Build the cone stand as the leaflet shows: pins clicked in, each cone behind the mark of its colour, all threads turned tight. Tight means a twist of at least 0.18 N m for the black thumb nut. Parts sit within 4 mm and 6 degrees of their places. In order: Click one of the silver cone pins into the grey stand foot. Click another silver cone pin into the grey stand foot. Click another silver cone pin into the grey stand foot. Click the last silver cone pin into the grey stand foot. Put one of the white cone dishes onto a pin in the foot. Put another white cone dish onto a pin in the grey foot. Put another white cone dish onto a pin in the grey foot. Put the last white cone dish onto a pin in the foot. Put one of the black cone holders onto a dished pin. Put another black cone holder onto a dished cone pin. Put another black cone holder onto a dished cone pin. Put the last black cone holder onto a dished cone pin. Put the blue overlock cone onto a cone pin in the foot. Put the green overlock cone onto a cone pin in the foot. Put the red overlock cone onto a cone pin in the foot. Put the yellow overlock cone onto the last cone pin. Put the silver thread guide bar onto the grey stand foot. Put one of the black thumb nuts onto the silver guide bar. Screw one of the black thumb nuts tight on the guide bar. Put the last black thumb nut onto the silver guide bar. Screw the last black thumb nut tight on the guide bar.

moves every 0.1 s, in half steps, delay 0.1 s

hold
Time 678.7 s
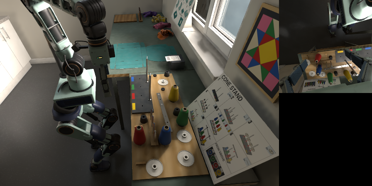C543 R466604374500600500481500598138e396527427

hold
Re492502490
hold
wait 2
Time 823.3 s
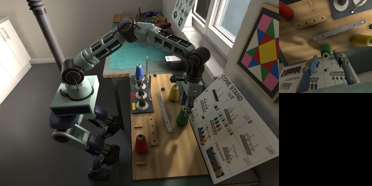C543 R556650381498600500494500600064e489571436

R499518502
R500510500
R500506500
R500502500
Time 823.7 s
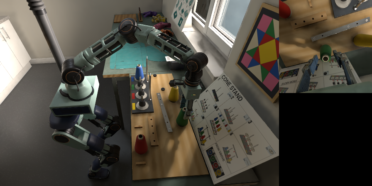C543 R556654381499600500494500600064e490573437

hold
R500498500500500500470
R500500500
hold
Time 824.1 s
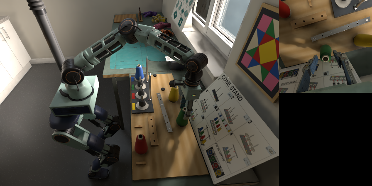C543 R556655381499600500494500600061e490573437

hold
hold
hold
hold
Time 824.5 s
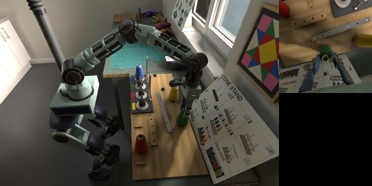C543 R556655381499600500494500600041e490573437

R500500500500500500490
hold
hold
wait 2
R497476505
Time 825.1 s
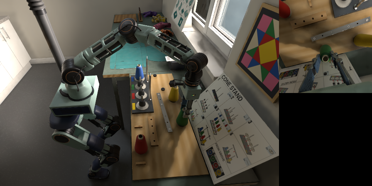C543 R556655381499600499494500600040e490573437

R493454515
R483438539
R474436563e460462546
R469434579e454462554
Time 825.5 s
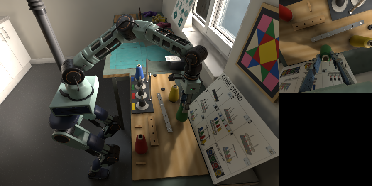C543 R554646385499600500494500600040e486568440

R467434583e448460551
R467434578e446462542
R466434580502500501500e444464539
R466434580e446468535
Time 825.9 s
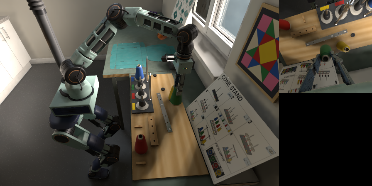C543 R547632402500600499494501600040e474559452

R466436580e445470533
R459444583e440472534
R449458581e432474536
R435478580e422476537
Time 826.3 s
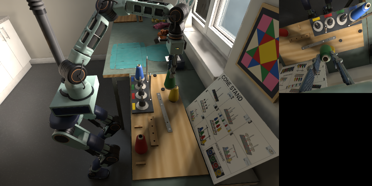C543 R540618420500600499494501600040e461552460

R427498575e417480537
R423514570e415484537
R420524566e412488534
R421528562e414494530
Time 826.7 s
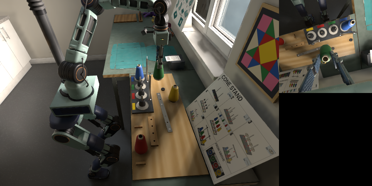C543 R524617437500600500494500600040e442547469

R421526562e415500528
R429522555e427504524
R440520546
R456516534
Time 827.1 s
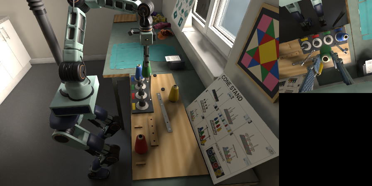C543 R507623451500600500494500600040e423547475

R467512527
R480508518
R488504509
hold
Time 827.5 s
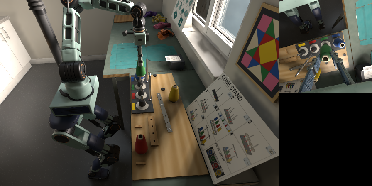C543 R500626457499600500494500600040e415548477

hold
hold
hold
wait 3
R499518502
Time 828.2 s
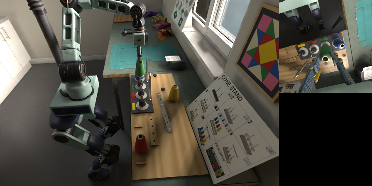C543 R499626457499600500494500600040e414548477

R499538502499500502500
R500552500e509516517
R498560499
R500560500
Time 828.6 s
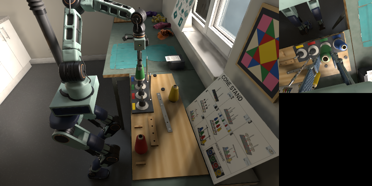C543 R499635458498600499494500600040e416550479

R501550498
R498538499
R499528502
R500526500
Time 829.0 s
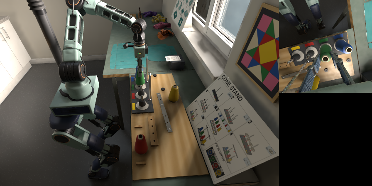C543 R499646458498600499494500600040e418552481

R501524498e505510510
R500518500
R500512500
hold
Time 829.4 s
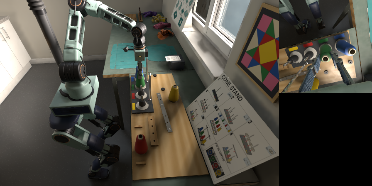C543 R499651458498600499494500600040e420554483

hold
R500502500498500499520
hold
R500500500500500500500
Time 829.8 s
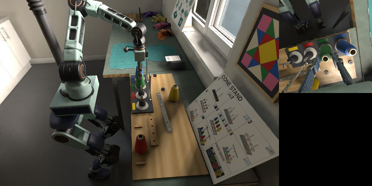C543 R499651457498600499494501600046e420554483

hold
hold
hold
R500476500
R499450497500500500503
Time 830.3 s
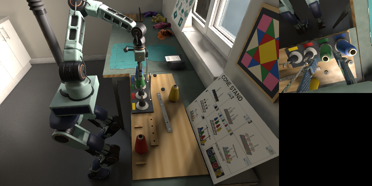C543 R499651457498600499494501600061e420554483

R499430483e486480480
R502424462e493476477
R503446429e509472470
R502480403e525472466
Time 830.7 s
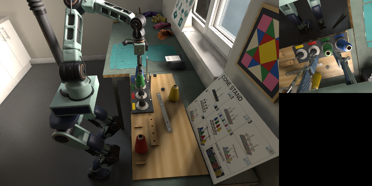C543 R499637453499600499494501600061e417549479

R502498392e535474465
R502504389e542476462
R502506389e544478459
R502508389e546478455
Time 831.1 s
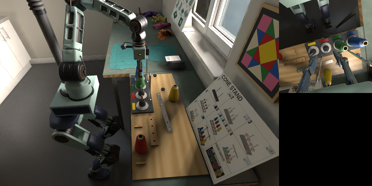C543 R499634431498600500494500600064e424543470

R500508391e547480453
R502506392e547482449
R502506392e549484446
R502506392e550488444
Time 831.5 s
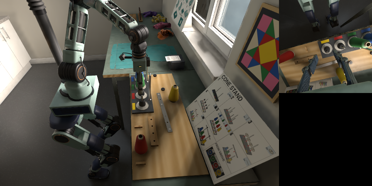C543 R499636407498600500494500600064e435538459

R502506392e552492440
R502506392e552498440
R502508389e555504440
R500508391e558510442
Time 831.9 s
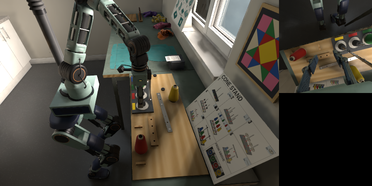C543 R499637383498600500494500600064e446536445

R501506393e558514442
R502506396e557518441
R501506405e550522444
R501506421e539520451
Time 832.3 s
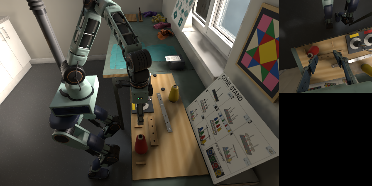C543 R499639359498600500494500600064e460540431

R500504437e529516459
R502502454e520512470
R502500473e513508482
R500500484
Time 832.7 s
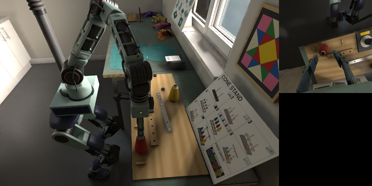C543 R499640344498600500494500600064e467543422

R500500493500500500500
hold
hold
hold
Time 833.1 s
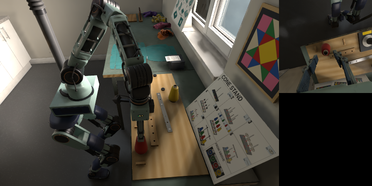C543 R499640342498600500494500600064e468544420

hold
R500520500
R500540500
R500550500
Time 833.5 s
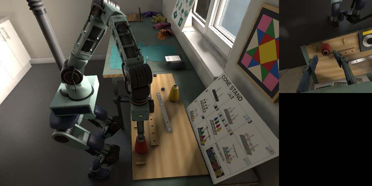C543 R499642342499600500494500600064e468544420

R499550502
R499542502
R500530500e513512498
R500520500501500498500e510510499
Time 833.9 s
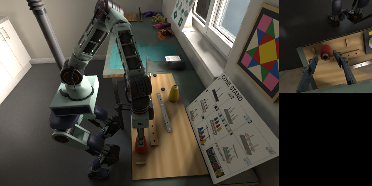C543 R499652343498600500494500600064e472547418

R501512498
hold
R500500500
R500500500500500500470
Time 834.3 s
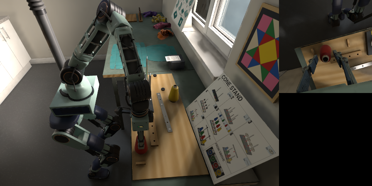C543 R499655342499600501494499600064e473549418

hold
hold
hold
hold
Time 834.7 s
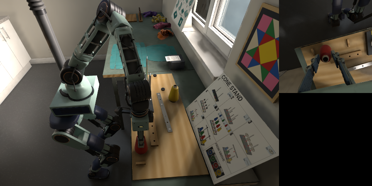C543 R499655342499600501494499600042e473549418

hold
hold
hold
R498478508498500499490
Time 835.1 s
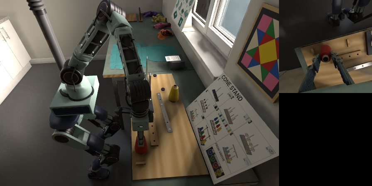C543 R499655342499600501494499600041e473549418

R497456521
R490452552500500500500
R487460581e443464559
R483460597e431464568
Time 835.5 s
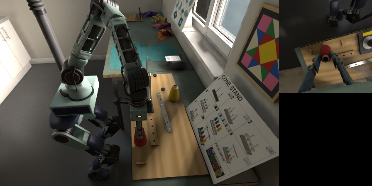C543 R498647350500600500494500600040e467543423

R481460601e422464563
R481462601e417468557
R483464597e421478553
R483464597e426488558
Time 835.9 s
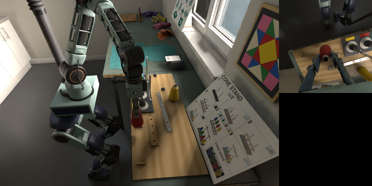C543 R494639372500600500494500600040e449536437

R483462597e433500565
R482462599e440512576
R483462602e443522583
R489464603e447528580
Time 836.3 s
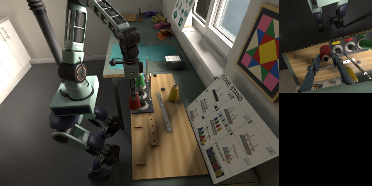C543 R491631394500600500494500600040e434535452

R497470606e452532572
R512480605e465530558
R526490600e479526543
R535500589e493522531
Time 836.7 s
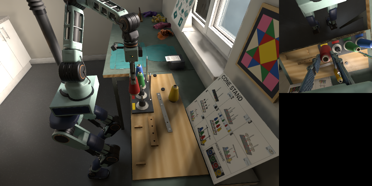C543 R491625416499600499494501600040e423542468

R537506578e502518524
R532506559e506514517
R525504541
R517502526
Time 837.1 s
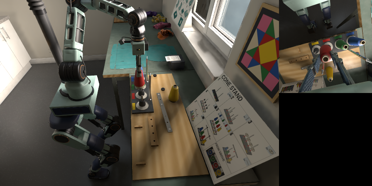C543 R499626431498600500494500600040e423546474

R511500516501500498500
R505500508
hold
hold
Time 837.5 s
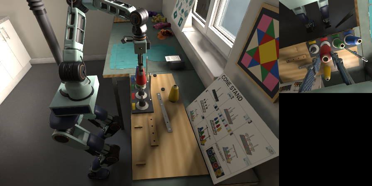C543 R501626434499600500494500600040e423547475

hold
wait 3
R498518499
R497538498502500501500
R497554501
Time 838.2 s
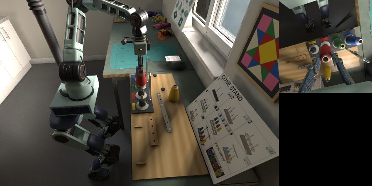C543 R500629434499600500494500600040e424547475

R499560502500500500500e516514512
R499558502
R500550500
R500538500
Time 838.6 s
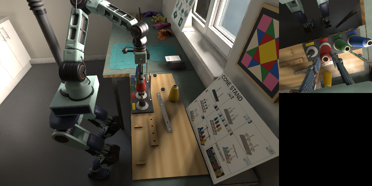C543 R500642435499600501494499600040e427549477

R498528499
R500524500
R500524500
R500518500
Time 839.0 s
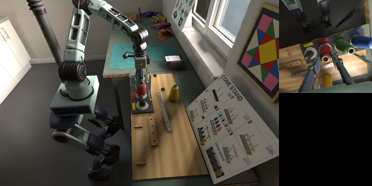C543 R500649434499600501494499600040e429550477

R500512500
hold
hold
hold
R500500500500500500521
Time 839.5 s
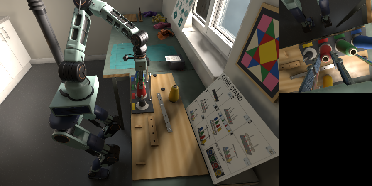C543 R500651435499600501494499600040e430551478

hold
hold
hold
hold
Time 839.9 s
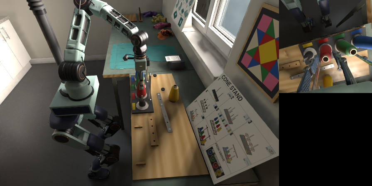C543 R500651435499600501494499600062e430551478

hold
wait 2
R500476500e492500502
R500450500
R500426500
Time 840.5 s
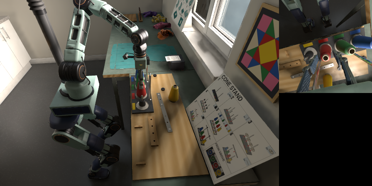C543 R500647434499600501494499600062e430551478

R501412498500500500503e477484488
R509406489e490484485
R521412477e510482476
R543440456e544482466
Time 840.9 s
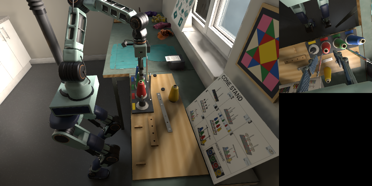C543 R501628433499600501494499600065e425547475

R563474442e576488459
R582508453e590504468
R590526475e592522479
R595538497e590534491
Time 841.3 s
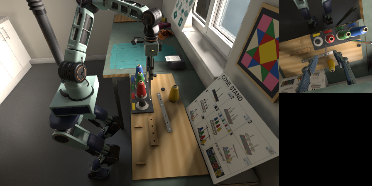C543 R516624423498600501494499600065e439545468

R594542510498500499500e584542497
R593544516e576546497
R590542517e570548496
R580536515e561544492
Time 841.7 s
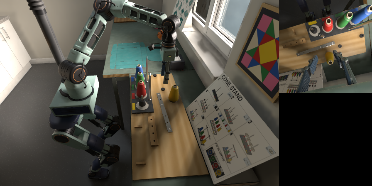C543 R536633424497600500494500600065e458554466

R566532514e547538491
R549526511e535530493
R535518507
R523510504
